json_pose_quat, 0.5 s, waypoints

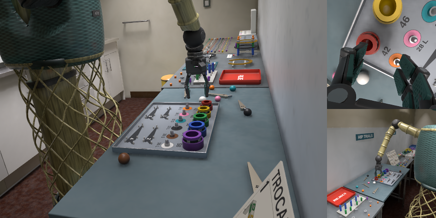R 667 -71 83, 0 0 -100, -96 -29 0, 62. Base. Camera 919 -1125 431, -34 87 -35, 94 33 -9
{"arm": {"position": [0.667, -0.071, 0.083], "rotation": [0.001, -0.802, 0.598, -0.002], "gripper": 0.062}, "base": [0.000, 0.000, 0.000]}

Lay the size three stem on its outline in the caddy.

{"arm": {"position": [0.576, 0.108, 0.079], "rotation": [0.001, -0.837, 0.547, -0.002]}}
